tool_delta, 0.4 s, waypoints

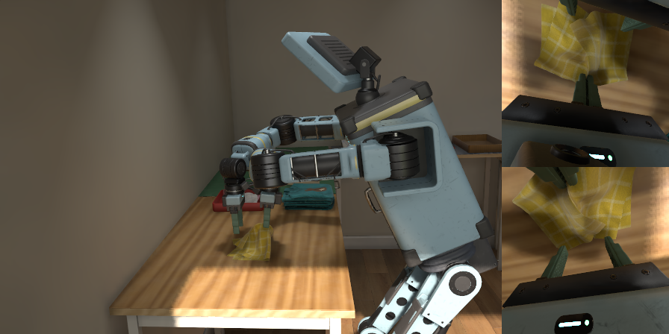R -77 572 1598, 2 100 -3, -13 -2 -99, 69. L 21 563 1586, -12 99 1, 12 0 99, 2. Base. Camera 1430, -1 22 98, 100 6 0

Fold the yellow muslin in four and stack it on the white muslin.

R494491497500498510494 L498500513500500500498 B500500500
